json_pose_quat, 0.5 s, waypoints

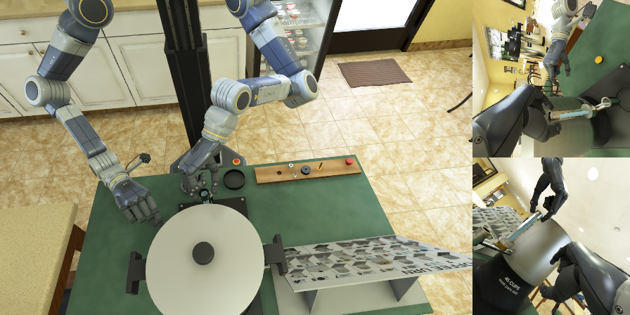R 568 -81 186, 68 41 -61, 39 50 77, 30, tips 15 15 124, 15 78 125, 7 44 74, -10 40 66, -21 39 59. L 540 55 275, 54 15 -83, -25 97 1, 18, tips 15 -24 124, 15 -70 126, 7 -43 73, -10 -40 66, -22 -40 59. Base. Camera 830 113 807, -59 4 -81, 10 100 -2
{"right": {"position": [0.568, -0.081, 0.186], "rotation": [0.258, 0.350, 0.826, 0.358], "gripper": 0.030, "thumb": [0.015, 0.015, 0.124], "index": [0.015, 0.078, 0.125], "middle": [0.007, 0.044, 0.074], "ring": [-0.010, 0.040, 0.066], "little": [-0.021, 0.039, 0.059]}, "left": {"position": [0.540, 0.055, 0.275], "rotation": [0.292, -0.120, 0.948, 0.040], "gripper": 0.018, "thumb": [0.015, -0.024, 0.124], "index": [0.015, -0.070, 0.126], "middle": [0.007, -0.043, 0.073], "ring": [-0.010, -0.040, 0.066], "little": [-0.022, -0.040, 0.059]}, "base": [0.000, 0.000, 0.000]}

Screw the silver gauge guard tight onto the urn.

{"right": {"position": [0.568, -0.083, 0.185], "thumb": [0.015, 0.016, 0.124], "index": [0.015, 0.077, 0.125], "little": [-0.021, 0.039, 0.058]}, "left": {"position": [0.542, 0.051, 0.276], "rotation": [0.268, -0.442, 0.844, 0.141], "gripper": 0.010, "thumb": [0.014, -0.028, 0.124], "index": [0.015, -0.063, 0.126], "middle": [0.007, -0.043, 0.074], "little": [-0.021, -0.039, 0.060]}}
